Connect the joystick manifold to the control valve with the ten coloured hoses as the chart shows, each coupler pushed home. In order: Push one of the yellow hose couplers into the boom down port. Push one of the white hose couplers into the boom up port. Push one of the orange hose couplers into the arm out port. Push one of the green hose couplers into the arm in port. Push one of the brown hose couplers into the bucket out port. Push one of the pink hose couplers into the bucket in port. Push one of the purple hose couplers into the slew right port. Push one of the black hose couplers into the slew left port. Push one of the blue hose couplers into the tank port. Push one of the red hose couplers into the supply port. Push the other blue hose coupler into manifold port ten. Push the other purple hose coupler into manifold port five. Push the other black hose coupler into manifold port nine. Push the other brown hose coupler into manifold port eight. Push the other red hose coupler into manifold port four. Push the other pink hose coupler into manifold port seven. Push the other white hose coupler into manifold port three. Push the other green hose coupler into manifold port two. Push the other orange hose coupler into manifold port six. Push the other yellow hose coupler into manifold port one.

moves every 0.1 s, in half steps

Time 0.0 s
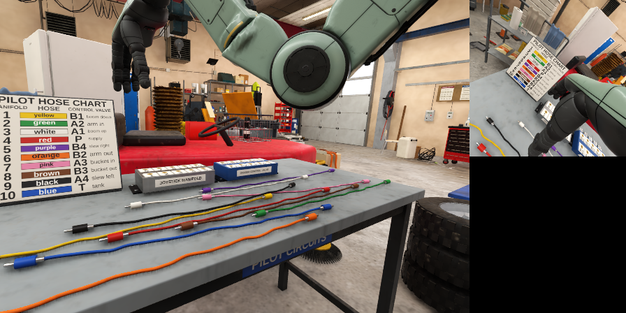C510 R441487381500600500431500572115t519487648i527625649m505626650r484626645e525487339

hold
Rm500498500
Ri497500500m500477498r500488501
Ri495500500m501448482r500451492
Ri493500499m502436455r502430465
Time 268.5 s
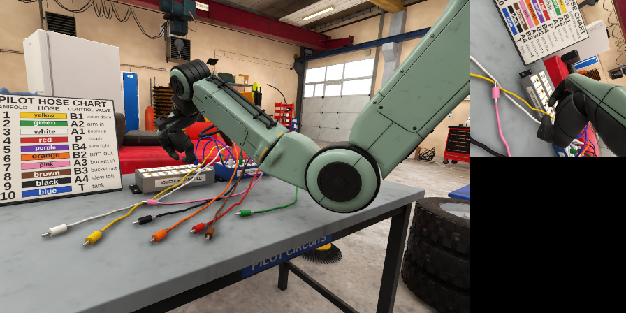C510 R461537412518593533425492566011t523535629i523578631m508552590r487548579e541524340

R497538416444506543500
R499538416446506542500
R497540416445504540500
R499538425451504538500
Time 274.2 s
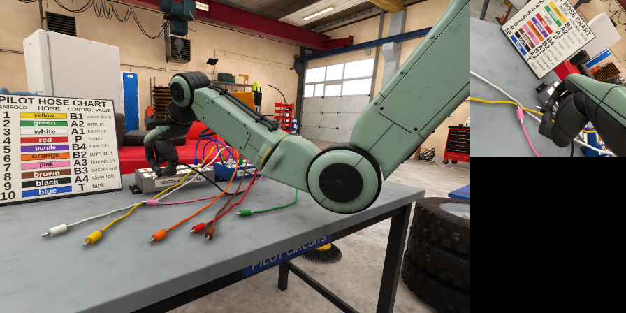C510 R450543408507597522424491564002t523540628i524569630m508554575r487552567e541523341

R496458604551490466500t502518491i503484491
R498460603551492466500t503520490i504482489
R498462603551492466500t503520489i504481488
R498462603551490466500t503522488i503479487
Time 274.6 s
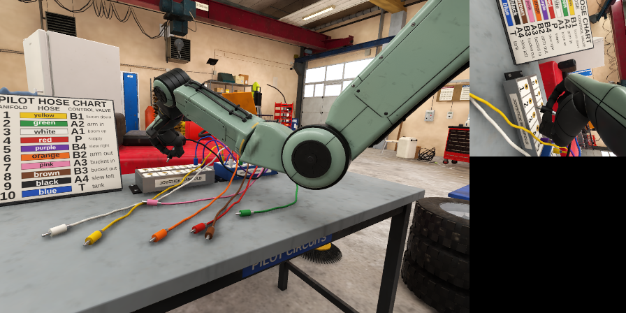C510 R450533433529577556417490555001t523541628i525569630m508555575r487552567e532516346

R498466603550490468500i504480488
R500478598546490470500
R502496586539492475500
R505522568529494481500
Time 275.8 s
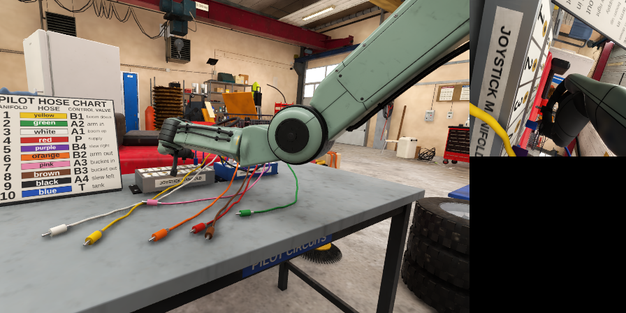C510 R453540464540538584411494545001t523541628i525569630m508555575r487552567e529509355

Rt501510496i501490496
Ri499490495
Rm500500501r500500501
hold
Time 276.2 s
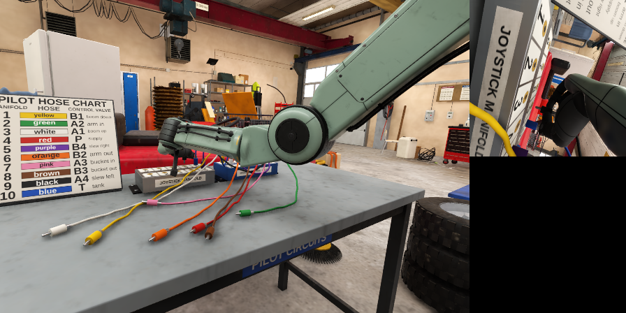C510 R453540464540538584411494545002t523541628i524569631m508554574r487552566e529509355

hold
R500504500
R500510500
R500514500
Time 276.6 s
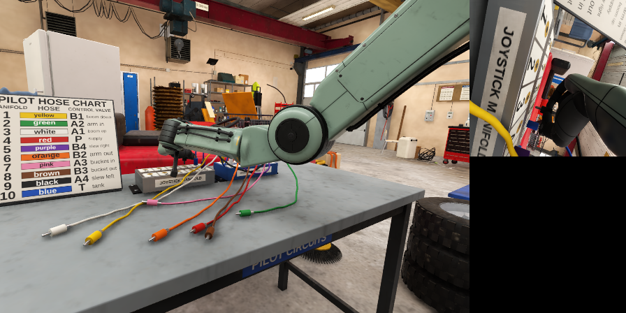C510 R453541464540538584411494545002t523541628i524569631m508555575r487552567e528509355

R500516500
R500514500
R500512500t502512495i502489494
R502512499t504514494i503487493
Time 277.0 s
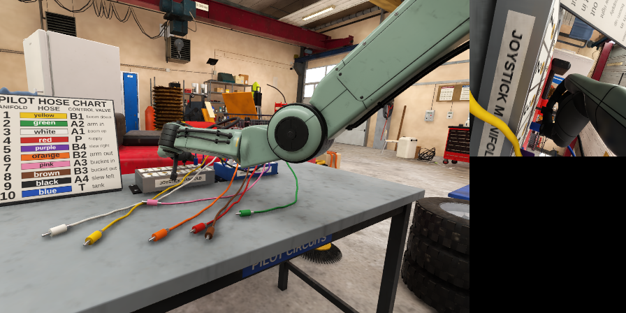C510 R452543463539538584411494545002t522541628i524569631m508555575r487552567e528509355

Rt504516492i503485491
Rt504518491i503483490
R503512501t504520489i503481488
R503510501t505522488i504479487
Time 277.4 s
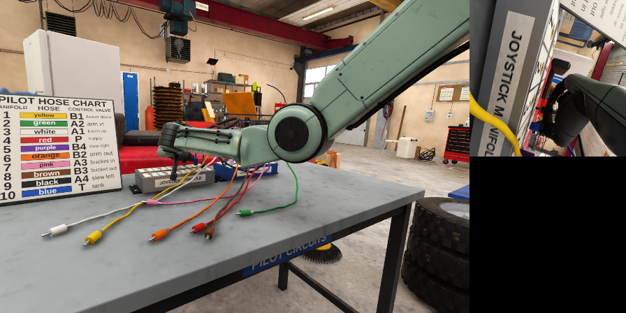C510 R452543463539538584411494545001t522541628i526569631m508555575r487552567e528509355

R503500501
R501488502
R500488504
R500492504502500499500t503518490i504483490
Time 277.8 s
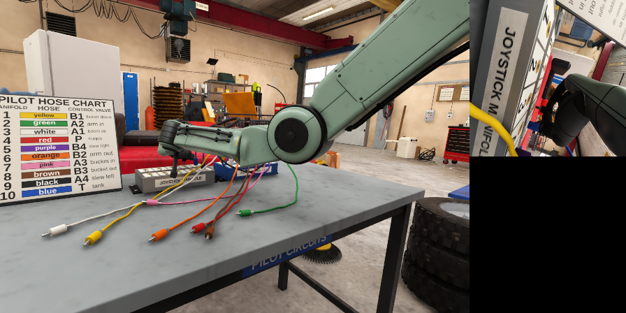C510 R452541464540538584411494545001t523541628i524568630m508555575r487552567e528509355

R501502502t502514493i502487493m500500498r500500498
R500508500t502510496i502491496m500500499
R500512500r500500499
R500512500i502490495m500500501r500500501
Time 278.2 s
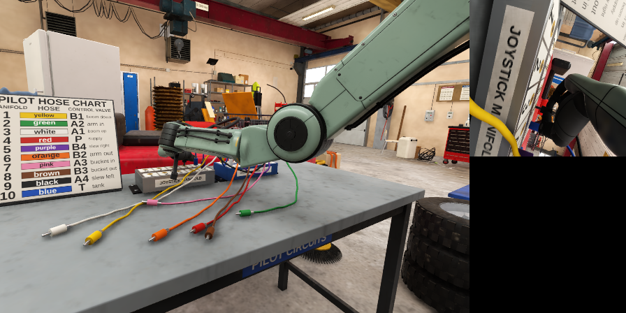C510 R452543464540537584411494545002t524541628i525569631m508555574r487552566e528509356

R500508500t502512495i502489494
Rt502514493i502487492
Rt503516492i503485491
Rt503518491i504483490
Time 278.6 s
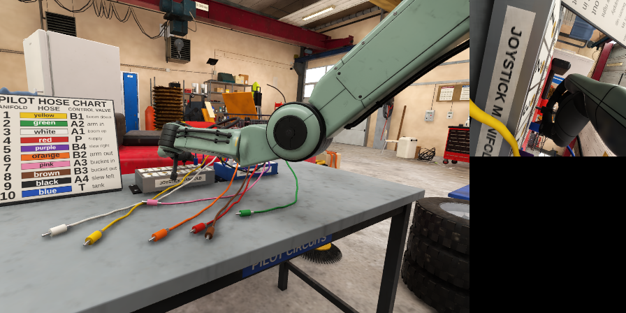C510 R452543464540537584411494545002t523541628i524569631m508555575r487552567e528508356

Rt504520489i504481488
Rt504522488i505479487
R500500500
R500490500
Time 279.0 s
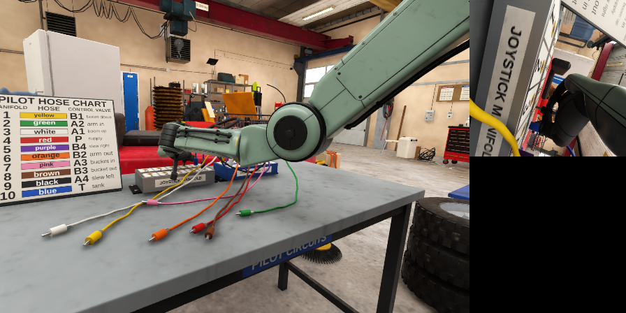C510 R452543464540537584411494545001t523541628i524568631m508555575r487552567e528508356

R501488497i504480487
R503492492t502518491i503484490
R502500490t502513493i503488493m500500499r500500499
R500508496t502510496i501490495
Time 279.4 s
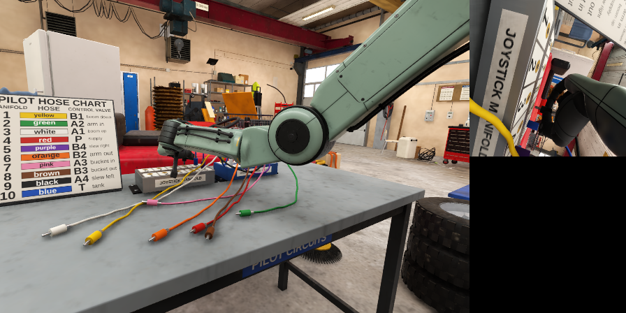C510 R453541463540537584411494545002t524541628i527568631m508555575r487552567e529510355

R500512500
R500512500t501511495m500500501r500500501
R500508500
hold
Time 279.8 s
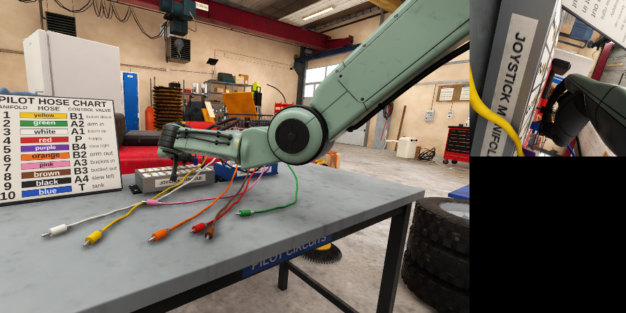C510 R452543463540537584411494545002t523541629i525569631m508555575r487552567e528509355

Rt502513494i501487493
Rt503516492i502485491
Rt503518490i503483489
Rt503521489i504481488
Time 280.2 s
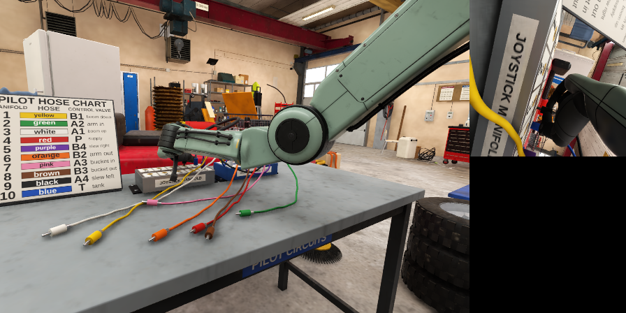C510 R452543463540537584411494545002t523541628i525568631m508555575r486552567e528509355

R501506502t504522487i504479486
R501510502t503522488
R501510502
R501512502i504480487
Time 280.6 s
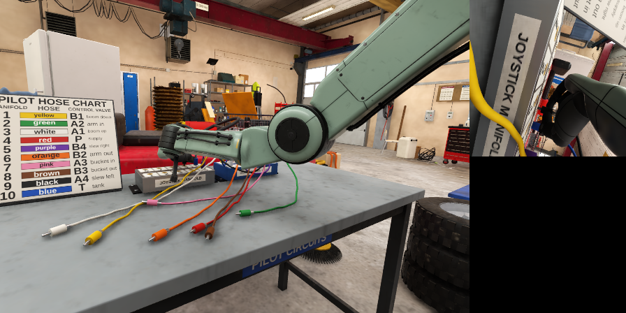C510 R453544463540537584411494545001t523541628i524568631m508555575r486552567e528509355

hold
hold
hold
R503512501503500507500
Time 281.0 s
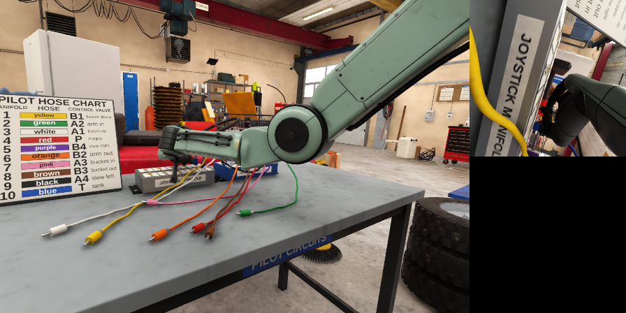C510 R453545463540537584411494545001t523541628i525568631m508555575r486552567e528509355

R503518503505500513500t504523487i504479486
R503522503505500513500
R503526503504500509500
R502526504502500506500
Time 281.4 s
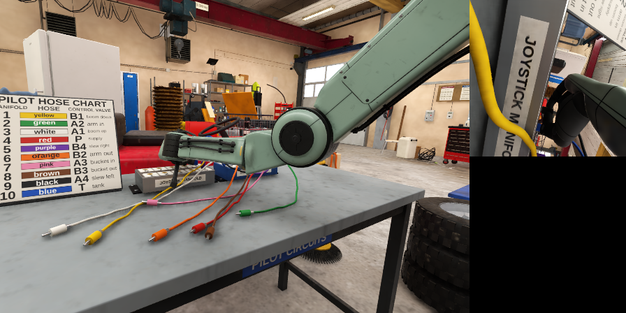C510 R453545463536537585412484544001t521541628i524568631m508555575r486552567e530511354

R503528503t505523487i505478486
R503526503503500501500
R503524503
hold
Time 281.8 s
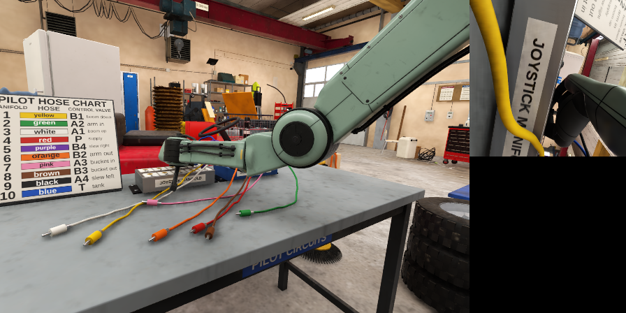C510 R452547463535537586412481544001t519541628i524568631m508555575r486552567e530511354

hold
R503516503497502493500
R503506503492502486500
R502498504493500483500
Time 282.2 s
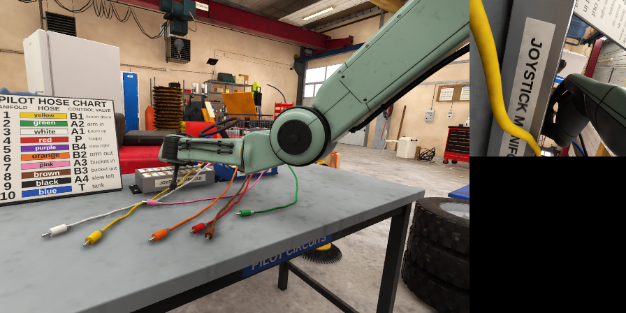C510 R452547463537538585412487545001t520541628i524568630m508555575r486552567e529510355

R502492504494500485500
R501492502496500491500
hold
hold
Rt502518490i504483490
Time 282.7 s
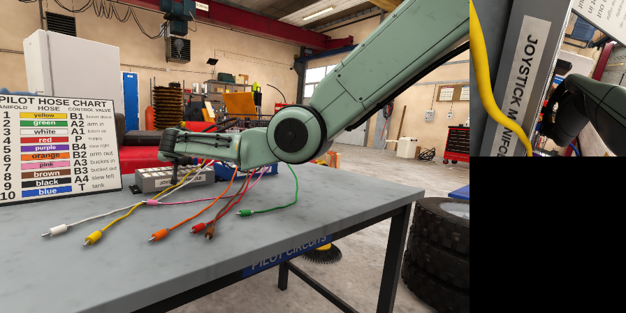C510 R452546463540538584411494545001t522541628i524568630m508555575r486552567e528509355

Rt500506497i501494497
Rt500499500i500499500
Ri500501500
hold
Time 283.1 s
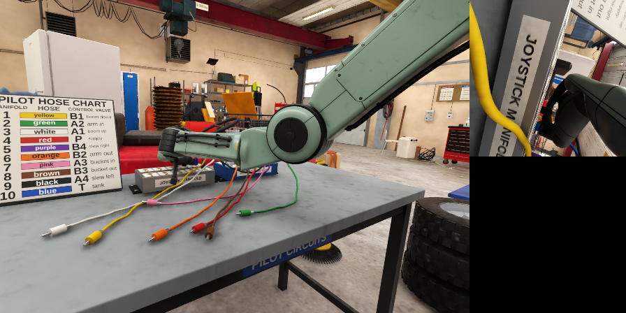C510 R452546463540537584411494545004t523539629i524570631m508555575r486552567e528509355

Rt499500499i500501499
Rt499498499i499502499
Rt499493500i499508499m500499504r500498504
Rt500493501i499509500m500499507r500498506
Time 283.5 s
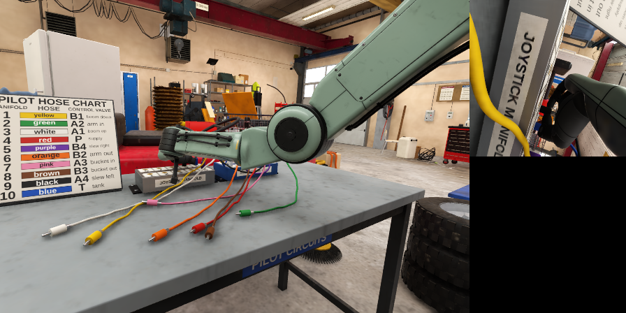C510 R453545463540537584411494545011t522534628i524575630m508554577r487551569e528509355

Rt500497500i499506500m500500507r500499506
Rt501501500i500501501m500500507r500499507
Rt500503500m500500506r500499506
Ri500499500m500499506r500498505
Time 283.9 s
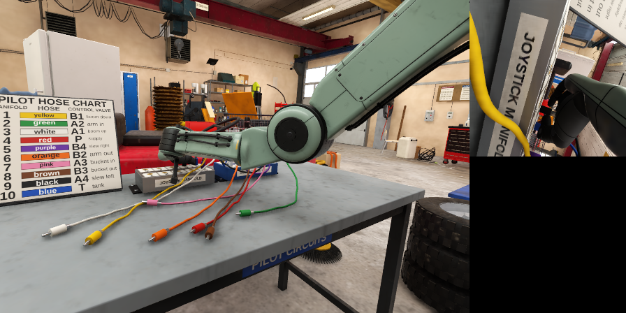C510 R453545463540537584411494545012t522534629i523578631m508553586r487549578e528509355

Rr500499503
hold
hold
R498494494
R495488487
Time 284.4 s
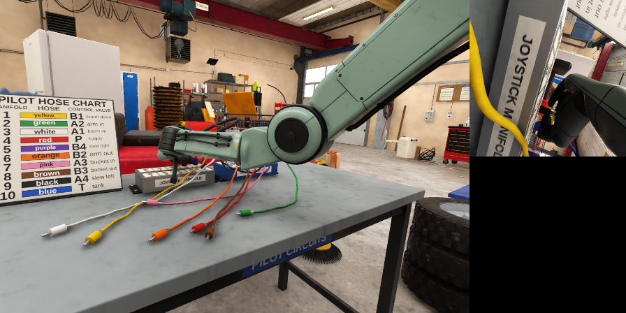C510 R452545463540538584411494545011t522535629i523578630m508553589r487549580e528509355

R492478471498500501500
R492470456494498500500
R499472446486496504500
R510478441478496505500
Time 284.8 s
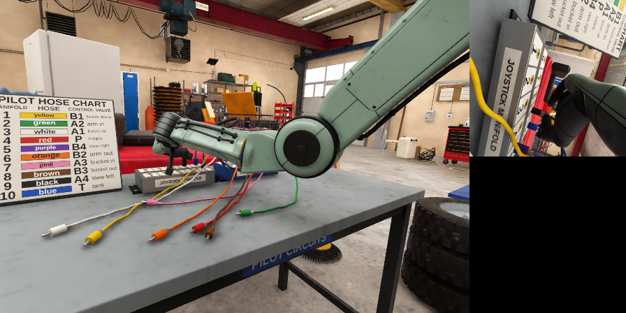C510 R451539452537545581410496543011t522535629i523578630m508553589r487549580e531514350

R519486436472496505500
R528494432464494508500
R535504429460492508500
R542508424455490510500
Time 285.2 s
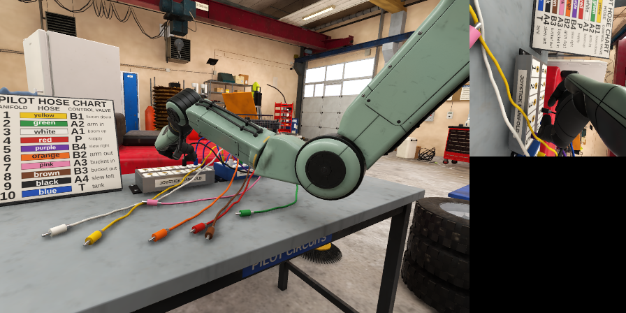C510 R457540436528567568407501537011t522535629i523578630m508553589r487549580e539521345

R548510413446488512500
R553512404442488511500
R554514401440488512500
R554516401438488513500
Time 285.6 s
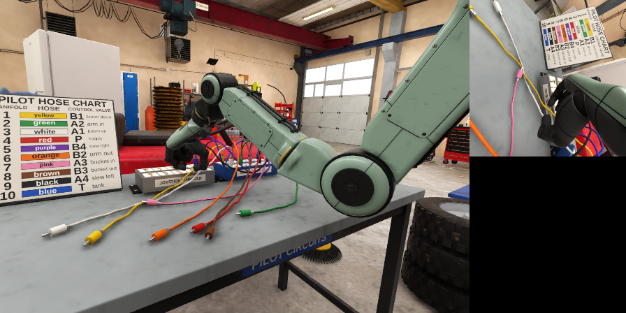C510 R468543413514592536403504526011t522535629i523578630m508553589r487549580e550527343

R555518403437488511500
R557518402436486512500
R556520401436486512500
R554520406437488511500
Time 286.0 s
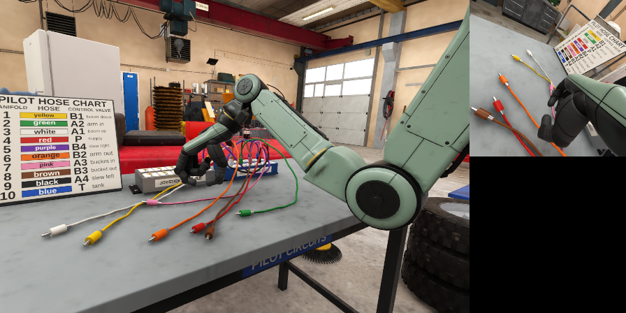C510 R480548389503600492401503512011t522535629i523578630m508553589r487549580e560531341

R549518414444488511500
R540516429454490509500
R527514450466494506500
R514508472477496503500
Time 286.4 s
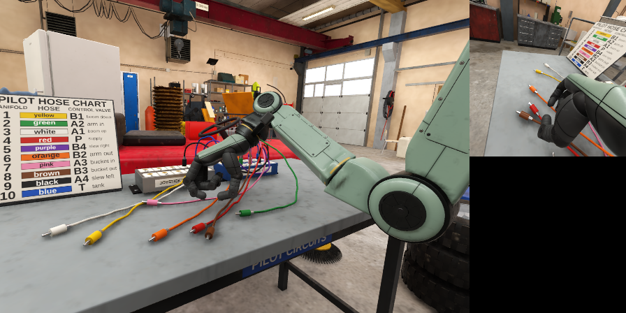C510 R487550374497593464400499505011t522535629i523578630m508553589r487549580e568533337

R506504489
hold
hold
hold
R499506487499502498500
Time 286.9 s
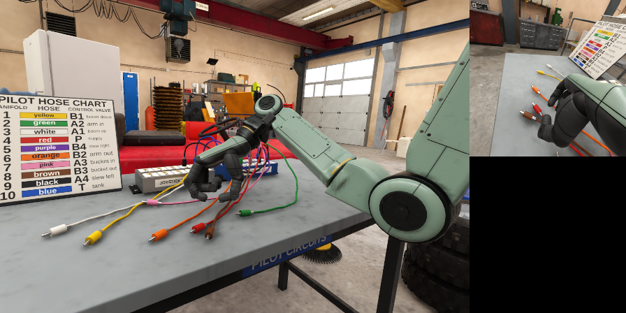C510 R487550373498592461400499505011t522535629i523578630m508553589r487549580e569534337

R499514472
R497522451500504500500
R494528435
R496534434500504500500
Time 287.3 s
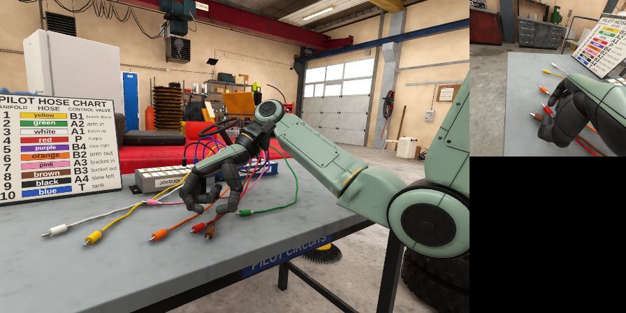C510 R487555363498592461400500507011t522535629i523578630m508553589r487549580e573536329

R496538445
R498536470498502501500
R500530496
R503520516
